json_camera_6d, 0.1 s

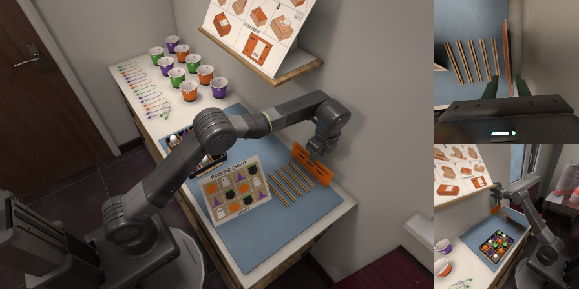R 376 43 902, 11 59 80, 84 -49 25, 37. Base. Camera 883, -4 -63 -78
{"arm": {"position": [0.376, 0.043, 0.902], "rotation": [-0.538, -0.642, 0.546, 0.836, -0.488, 0.249], "gripper": 0.037}, "base": [0.000, 0.000, 0.000]}

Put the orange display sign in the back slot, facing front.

{"arm": {"position": [0.377, 0.046, 0.905], "rotation": [-0.538, -0.642, 0.546, 0.836, -0.488, 0.249], "gripper": 0.037}, "base": [0.000, 0.000, 0.000]}
